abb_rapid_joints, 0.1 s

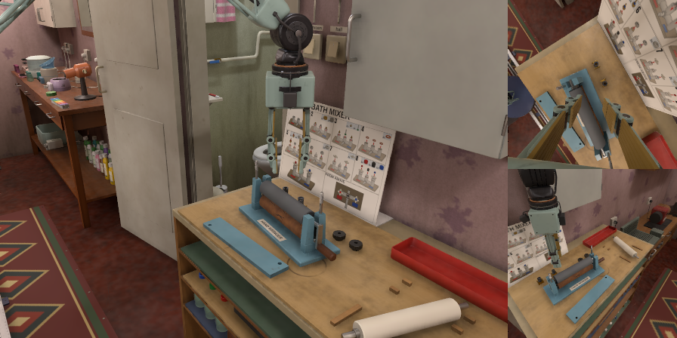R joints 23 45 83 1 52 -73, 853 -348 178, 1 0 -100, 76 -65 1, 55. Torso joints 164. Base. Camera 151 -1112 591, 56 73 -38, 79 -61 0
MoveAbsJ [23.1,45.1,82.8,0.6,51.5,-72.9], vmax, fine, tool0;
g_MoveTo 55.5;
Set_torso [164.3];
Set_base [0.0,0.0,0.0];

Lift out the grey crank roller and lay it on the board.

MoveAbsJ [25.7,44.6,84.0,0.2,51.5,-92.5], vmax, fine, tool0;
